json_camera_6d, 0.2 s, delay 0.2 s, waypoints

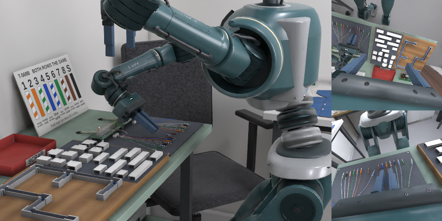R -37 52 1645, 74 66 -12, -38 27 -88, 11. L -110 -155 1353, 0 96 29, -35 27 -90, 110. Base. Camera 1376, 1 -96 -29
{"right": {"position": [-0.037, 0.052, 1.645], "rotation": [0.546, -0.705, -0.452, -0.385, 0.269, -0.883], "gripper": 0.011}, "left": {"position": [-0.110, -0.155, 1.353], "rotation": [0.939, 0.106, -0.329, -0.345, 0.274, -0.898], "gripper": 0.110}, "base": [0.000, 0.000, 0.000]}

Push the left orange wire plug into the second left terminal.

{"right": {"position": [-0.038, 0.059, 1.642], "rotation": [0.522, -0.732, -0.438, -0.370, 0.268, -0.890], "gripper": 0.011}, "left": {"position": [-0.110, -0.156, 1.353], "rotation": [0.939, 0.106, -0.329, -0.345, 0.275, -0.897], "gripper": 0.110}, "base": [0.000, 0.000, 0.000]}
